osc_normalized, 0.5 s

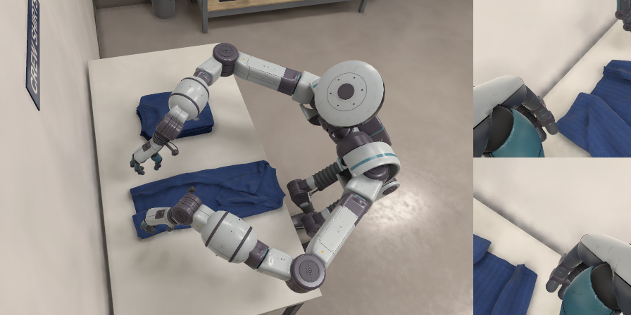R 910 -148 114, -1 0 -100, 100 0 -1, 40, tips 21 28 153, 30 88 155, 6 88 155. L 908 137 117, 0 0 -100, -93 36 0, 40, tips 21 -28 153, 30 -88 155, 6 -88 155. Base. Camera 885 800 1509, -21 -53 -82, -96 29 6

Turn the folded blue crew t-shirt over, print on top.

[0.183, 0.123, -0.119, 0.005, -0.007, 0.123, 0.34, 0.000, 0.000, 0.000, 0.000, 0.000, 0.000, 0.000, 0.000, 0.000, 0.168, -0.148, -0.105, -0.009, 0.003, 0.351, 0.34, 0.000, 0.000, 0.000, 0.000, 0.000, 0.000, 0.000, 0.000, 0.000, 0.000, 0.000, 0.000]
